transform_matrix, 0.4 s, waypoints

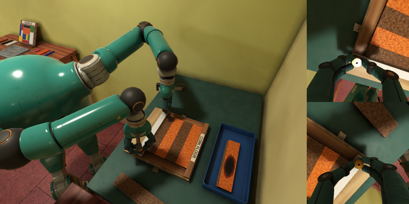R 360 282 38, 0 -1 -100, -33 -94 1, 15, tips 0 -16 145, 12 16 146, -12 16 146. L 236 474 38, 0 -1 -100, 76 -65 0, 16, tips 0 17 144, 12 -16 145, -12 -16 146. Base. Camera 700 172 585, -66 34 -68, 49 87 -5
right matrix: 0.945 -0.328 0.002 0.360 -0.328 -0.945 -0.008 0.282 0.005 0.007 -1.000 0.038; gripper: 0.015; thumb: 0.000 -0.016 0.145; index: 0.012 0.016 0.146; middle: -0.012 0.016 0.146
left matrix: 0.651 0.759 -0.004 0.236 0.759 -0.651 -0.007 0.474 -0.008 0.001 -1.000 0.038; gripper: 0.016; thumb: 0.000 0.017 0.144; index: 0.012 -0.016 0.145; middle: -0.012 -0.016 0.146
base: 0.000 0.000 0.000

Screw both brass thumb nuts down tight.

right matrix: 0.302 -0.953 0.004 0.361 -0.953 -0.302 -0.009 0.281 0.010 -0.002 -1.000 0.038; gripper: 0.000; thumb: 0.000 -0.010 0.143; index: 0.012 0.013 0.145; middle: -0.012 0.011 0.144
left matrix: 0.998 -0.066 -0.007 0.234 -0.066 -0.998 -0.009 0.474 -0.006 0.010 -1.000 0.038; gripper: 0.001; thumb: 0.000 0.012 0.143; index: 0.012 -0.013 0.145; middle: -0.012 -0.013 0.145
